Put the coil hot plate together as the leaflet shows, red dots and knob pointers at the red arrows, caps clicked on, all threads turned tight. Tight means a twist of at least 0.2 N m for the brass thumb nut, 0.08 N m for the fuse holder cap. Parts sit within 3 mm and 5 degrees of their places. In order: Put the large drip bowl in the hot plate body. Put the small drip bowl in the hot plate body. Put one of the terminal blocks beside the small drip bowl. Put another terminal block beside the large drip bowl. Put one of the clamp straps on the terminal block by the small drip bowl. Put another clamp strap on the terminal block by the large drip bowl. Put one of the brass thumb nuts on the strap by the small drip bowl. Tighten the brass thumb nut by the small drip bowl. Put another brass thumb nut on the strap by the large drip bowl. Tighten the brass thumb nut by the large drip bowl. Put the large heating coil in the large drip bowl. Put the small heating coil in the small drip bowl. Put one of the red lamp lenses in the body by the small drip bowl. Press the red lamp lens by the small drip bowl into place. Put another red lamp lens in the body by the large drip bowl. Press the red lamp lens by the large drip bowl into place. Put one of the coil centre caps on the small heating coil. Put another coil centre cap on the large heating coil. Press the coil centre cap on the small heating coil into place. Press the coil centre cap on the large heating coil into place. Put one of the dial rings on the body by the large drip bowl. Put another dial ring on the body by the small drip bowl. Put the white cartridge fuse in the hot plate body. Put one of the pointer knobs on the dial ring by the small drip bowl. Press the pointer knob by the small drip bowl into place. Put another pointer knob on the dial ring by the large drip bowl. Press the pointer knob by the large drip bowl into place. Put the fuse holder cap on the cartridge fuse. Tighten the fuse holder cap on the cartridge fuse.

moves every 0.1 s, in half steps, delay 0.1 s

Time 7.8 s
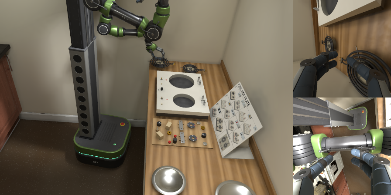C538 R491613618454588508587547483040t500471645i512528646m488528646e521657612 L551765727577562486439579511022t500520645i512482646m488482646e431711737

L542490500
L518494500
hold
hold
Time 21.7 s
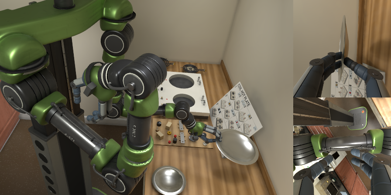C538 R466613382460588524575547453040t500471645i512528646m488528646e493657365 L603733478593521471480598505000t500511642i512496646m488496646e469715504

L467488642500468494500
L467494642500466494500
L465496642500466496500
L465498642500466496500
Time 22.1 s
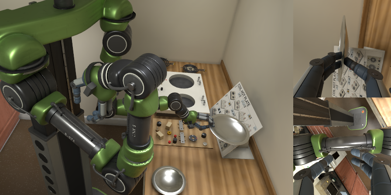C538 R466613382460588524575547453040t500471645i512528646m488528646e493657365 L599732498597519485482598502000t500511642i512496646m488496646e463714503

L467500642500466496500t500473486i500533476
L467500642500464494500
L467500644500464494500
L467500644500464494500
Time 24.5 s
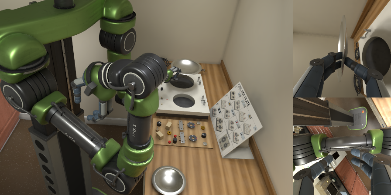C538 R467613382460588524575547453040t500471645i512528646m488528646e493657365 L570742637568507573496600494000t500512642i512497646m488496646e488712524

L484582554500492500500
L490574530
L492560514
L494542506500498500500
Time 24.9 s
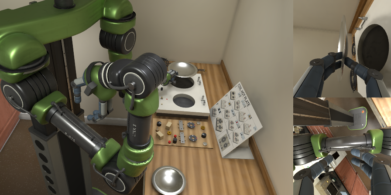C538 R467613382460588524575547453040t500471645i512528646m488528646e493657365 L568754644566507575496600494000t500512642i512497646m488496646e491710530

hold
hold
hold
hold
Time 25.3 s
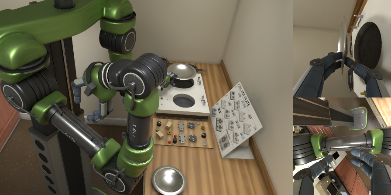C538 R467613382460588524575547453040t500471645i512528646m488528646e493657365 L568758645566508575496600494000t500512642i512497646m488496646e492709532

Li500534474m500534473
hold
hold
L498496498
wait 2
L496496498
hold
L496496498502500500500
Li500534472m500535472
L498498498
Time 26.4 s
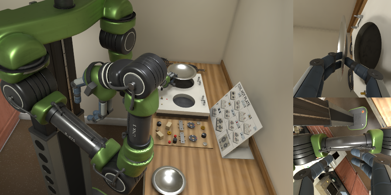C538 R467613382460588524575547453040t500471645i512528646m488528646e493657365 L568758645566508575496600494000t500512642i512497646m488496646e492709532

L504504496494500506500
L510514494486500514500
L512526498476500522500
L510538502470500528500
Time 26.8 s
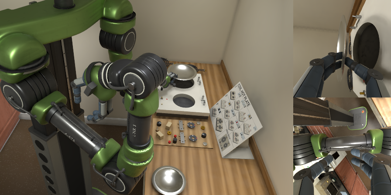C538 R467613382460588524575547453040t500471645i512528646m488528646e493657365 L569759644565511575493599491000t500512642i512497645m488496646e493709532

L506544506466500532500
L504546508462500532500
L502542508464500532500
L502534508468500528500
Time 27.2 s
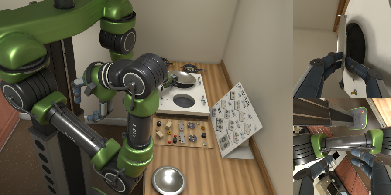C538 R467613382460588524575547453040t500471645i512528646m488528646e493657365 L570767645561538570475593472000t500512643i512497645m488496646e499704541

L502524504474500522500
L500516502482500516500
hold
Lt500471485i500532474m500533473
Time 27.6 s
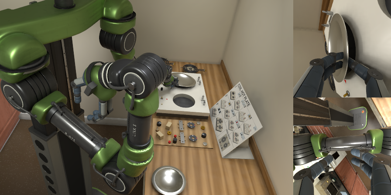C538 R467613382460588524575547453040t500471645i512528646m488528646e493657365 L571772646555554563464584460000t500513643i512498645m488498645e504699548

hold
L498498500
hold
hold
hold
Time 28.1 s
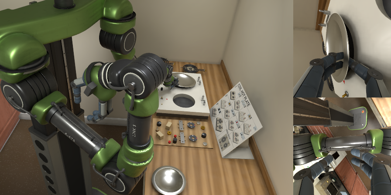C538 R467613382460588524575547453040t500471645i512528646m488528646e493657365 L571773646555555563463583459000t500513644i512498644m488498645e504699548

Lt500484494i500518489m500519489
Lt500499500i500501500m500501500
Lt500501500i500499500m500499500
Lt500502499i500498499m500498499
Lt500503499i500497499m500497499
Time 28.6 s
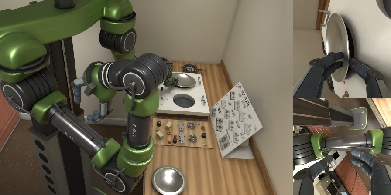C538 R467613382460588524575547453040t500471645i512528646m488528646e493657365 L571773646555555563463583459003t500516644i512496645m488496646e504699548

Lt500507500i500489500m500489500
Lt500508501i500487501m500487501
Lt500508501
L496498498498500500500t500507501i500494501m500494501
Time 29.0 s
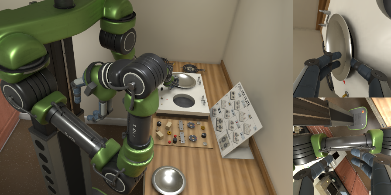C538 R467613382460588524575547453040t500471645i512528646m488528646e493657365 L571772646555555563463583459021t500523644i512486645m488485646e504699548

Lt500506502i500497501
hold
Lt500505502
hold
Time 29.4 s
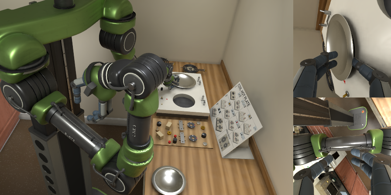C538 R466613382460588524575547453040t500471645i512528646m488528646e493657365 L571772646555556563463583458026t500525645i512482646m488482646e504699548

hold
Lt500506501
hold
hold
hold
hold
hold
hold
hold
hold
hold
hold
Lt500506501
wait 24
L494504494
L488504486
L478504474498498500500
L468504462
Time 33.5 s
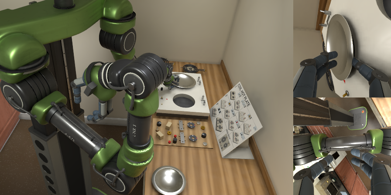C538 R467613382460588524575547453040t500471645i512528646m488528646e493657365 L570772645555556563463583458027t500525646i512482646m488482646e503700547

L462502458
L462500458
L466494464
L474488474
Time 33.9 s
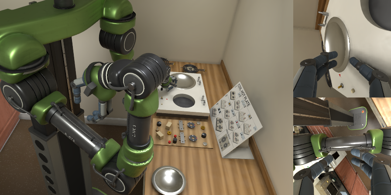C538 R466613382460588524575547453040t500471645i512528646m488528646e493657365 L565772639554556563464583458028t500527646i512482646m488482646e498705539

L482484484
Lt500503500
Lt500498499
Lt500493499
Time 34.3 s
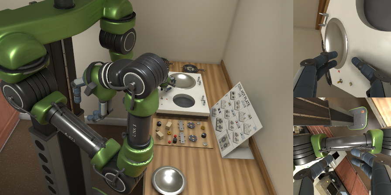C538 R467613382460588524575547453040t500471645i512528646m488528646e493657365 L563770637554556563463583457032t500530646i512482646m488482646e496707537

Lt500491499
Lt500492500
L498496496
L496486484500504500500
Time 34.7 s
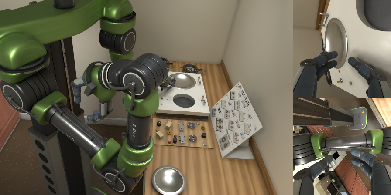C538 R467613382460588524575547453040t500471645i512528646m488528646e493657365 L563770637554556563463583457023t500521646i512482646m488482646e496707536

L494478462500510500500
L489478424500520500500
L487486384500530500500
L485496352500542500500
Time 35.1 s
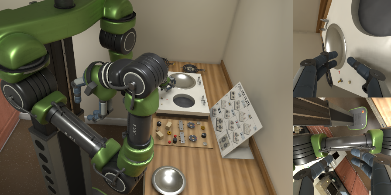C538 R467613382460588524575547453040t500471645i512528646m488528646e493657365 L563767630558556559461583460022t500520646i512482646m488482646e494709532

L482504332500552498500
L480508324500562498500
L480510322500568500500
L480510324500574500500
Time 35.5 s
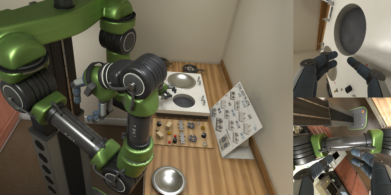C538 R467613382460588524575547453040t500471645i512528646m488528646e493657365 L561768603572556541451583472022t500520646i512482646m488482646e484714515

L482510326500578500500
L482512324500584500500
L482510324500588500500
L484510324500594500500
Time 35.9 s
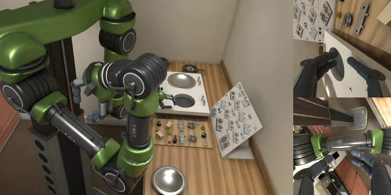C538 R466613382460588524575547453040t500471645i512528646m488528646e493657365 L558770571582557502443582499022t500520646i512482646m488482646e474715499

L484510326500596500500
L486510326500600500500
L486512326500604500500
L488510326498608500500
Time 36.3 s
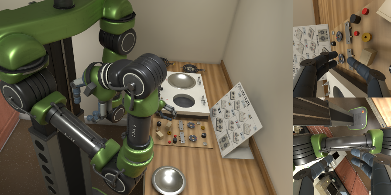C538 R466613382460588524575547453040t500471645i512528646m488528646e493657365 L556772542572558460450582529022t500520646i512482646m488482646e469714495

L488512326498610500500
L490510324498610500500
L490512324500610500500
L492512324500608500500
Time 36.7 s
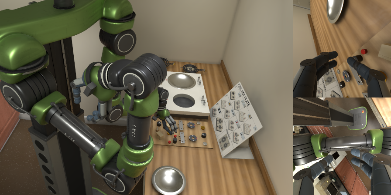C538 R466613382460588524575547453040t500471645i512528646m488528646e493657365 L555774517542558430471582549022t500520646i512482646m488482646e468714496

L492516328500602500500
L493524346500590500500
L493532370498572500500
L495540408498550500500
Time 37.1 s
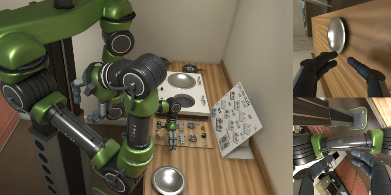C538 R467613382460588524575547453040t500471645i512528646m488528646e493657365 L552777490499558419500581558022t500520646i512482646m488482646e470715501

L497540442498530500500
L498530472500516498500
L498516488
hold
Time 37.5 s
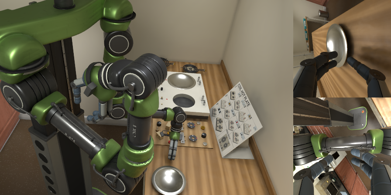C538 R467613382460588524575547453040t500471645i512528646m488528646e493657365 L552783480484557420511582556022t500520646i512482646m488482646e475715503

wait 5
L500500502
hold
hold
hold
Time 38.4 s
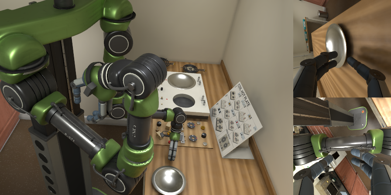C538 R466613382460588524575547453040t500471645i512528646m488528646e493657365 L552783480484558420512582556022t500520646i512482646m488482646e476715503

L500512496
L502526490500500502500
L502536482
L498536474
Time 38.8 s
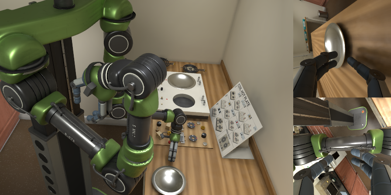C538 R466613382460588524575547453040t500471645i512528646m488528646e493657365 L552786479484557420511582556022t500520646i512482646m488482646e477715504

L492528464
L490518456
L488508454
L488502458
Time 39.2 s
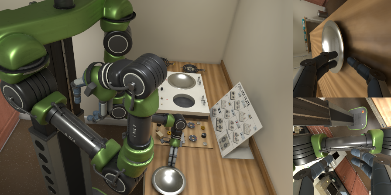C538 R467613382460588524575547453040t500471645i512528646m488528646e493657365 L552790474484558420511582557022t500520646i512482646m488482646e478715504

L490500468
L494498478
hold
hold
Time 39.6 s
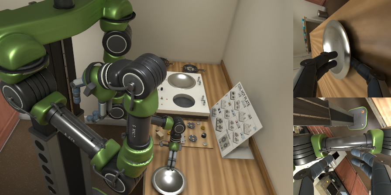C538 R466613382460588524575547453040t500471645i512528646m488528646e493657365 L550790469484558420511582557022t500520646i512482646m488482646e476715503

hold
hold
Lt500495500i500504500m500504500
hold
Lt500494500i500504500m500504500
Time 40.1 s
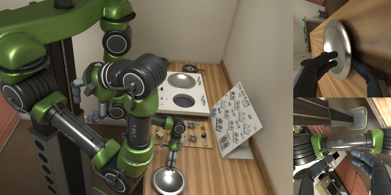C538 R466613382460588524575547453040t500471645i512528646m488528646e493657365 L550790468484558420511582557018t500518646i512483646m488483646e476715503

Lt500494500i500504500m500504500
Lt500494500i500504500m500504500
Lt500494499i500504500m500504500
Lt500494499i500505500m500505500
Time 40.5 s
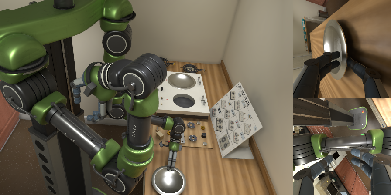C538 R466613382460588524575547453040t500471645i512528646m488528646e493657365 L550790468484558420511582557007t500511646i512488646m488488646e476715503

Lt500495500i500505500m500505500
Lt500499500i500501500m500501500
Lt500485492i500511495m500511495
Lt500471481i500522488m500522488
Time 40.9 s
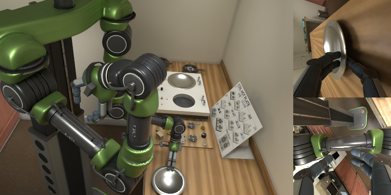C538 R466613382460588524575547453040t500471645i512528646m488528646e493657365 L550790468484558420511582557001t500508646i512491647m488490647e476715503

Lt500464471i500530481m500530481
L498496500t500466473
L498494500t500466474i500530482m500531482
L498486500498500500500
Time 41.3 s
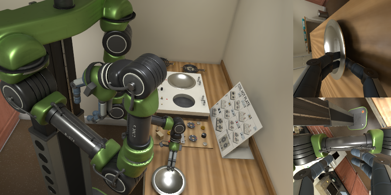C538 R466613382460588524575547453040t500471645i512528646m488528646e493657365 L550790468484557420511582556000t500506644i512491646m488491646e476715503

L498476500494500500500
L498464502490500500500
L498454502484500502500
L498444502480500504500
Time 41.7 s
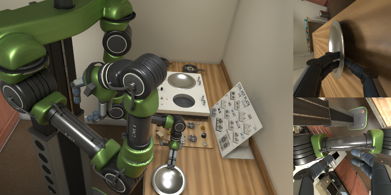C538 R466613382460588524575547453040t500471645i512528646m488528646e493657365 L551785468484554417511584553000t500505643i512491646m488490647e475715503

L498436502476500504500t500468476i500531481m500532480
L498432504478500504500
L498432502480500504500
L498442502
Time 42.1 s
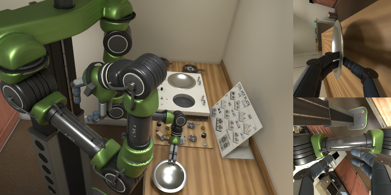C538 R466613382460588524575547453040t500471645i512528646m488528646e493657365 L551775468483544412508590543000t500505643i512491646m488490647e475715503

L496462500492500502500
hold
hold
hold
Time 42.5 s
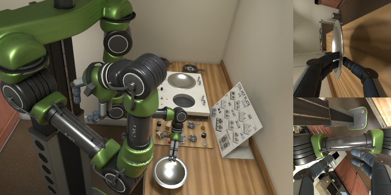C538 R466613382460588524575547453040t500471645i512528646m488528646e493657365 L550770468482541410508591540000t500505643i512491646m488490647e474715503

hold
L500488510498496500500
L500476522498490500500t500468477m500533479
L502470548498478500500
L503472572498464500500
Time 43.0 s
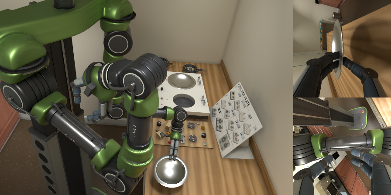C538 R467613382460588524575547453040t500471645i512528646m488528646e493657365 L551769469484540410507591540000t500505643i512491646m488490647e474715503

L505478602498448500500
L505482622498434500500
L507486632498424500500
L507488636496420500500t500469478i500532480
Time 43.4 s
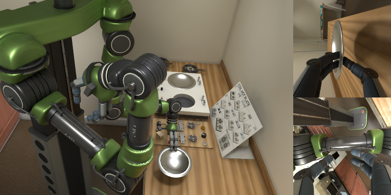C538 R466613382460588524575547453040t500471645i512528646m488528646e493657365 L552765486511539409495592539000t500505643i512491646m488490647e466714499

L507490634496418498500
L509490632496416498500
L507490630496416498500
L509488630498414498500
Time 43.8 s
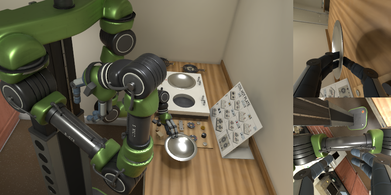C538 R466613382460588524575547453040t500471645i512528646m488528646e493657365 L555763507550537422479593531000t500505643i512491646m488490647e463713492

L509488632498414498500
L511488634498414496500
L511490634498416496500
L511488636498418496500
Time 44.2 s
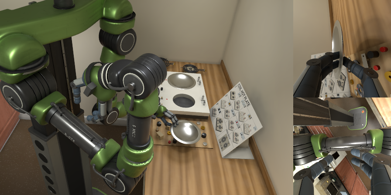C538 R466613382460588524575547453040t500471645i512528646m488528646e493657365 L557762528580536452469593518000t500505643i512491646m488490647e463712487

L513488636500420496500
L513488638500422496500
L515488636500426496500
L515488638500430496500t500470480m500533478
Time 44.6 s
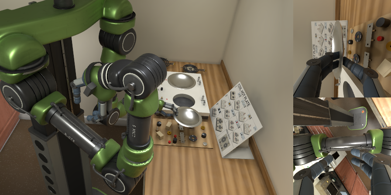C538 R466613382460588524575547453040t500471645i512528646m488528646e493657365 L560760548593534485466594505000t500505643i512491646m488490647e464712486

L517488636500434496500
L515488634502440496500
L515488628502446496500
L513488618502454496500
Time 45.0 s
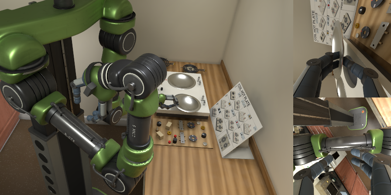C538 R466613382460588524575547453040t500471645i512528646m488528646e493657365 L563759570592533520468594492000t500505643i512491646m488491646e468714491

L513490602502462498500
L511490586502470498500
L507494566500480498500
L504494548500486498500
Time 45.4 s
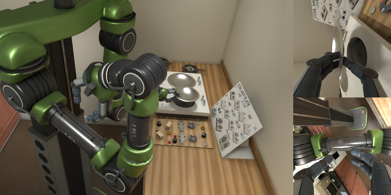C538 R467613382460588524575547453040t500471645i512528646m488528646e493657365 L565757590585531542472595486000t500505643i512491646m488491646e474715499

L500496528
hold
hold
hold
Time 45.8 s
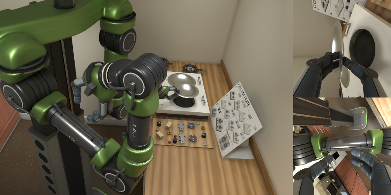C538 R467613382460588524575547453040t500471645i512528646m488528646e493657365 L566757594584531545473595485000t500505643i512491646m488491646e475715501

hold
L498498500
L498500500502498498500i500532479m500534477
L496510500506498494500
L494522498508498490500
L496536498502500500500
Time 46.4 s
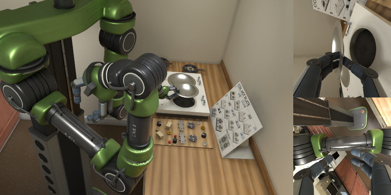C538 R467613382460588524575547453040t500471645i512528646m488528646e493657365 L566757595584530546474596485000t500505643i512491646m488491646e475715501

L498544500492500514500
L504548504486500526500
L506550506480500534500
L506544504482500534500
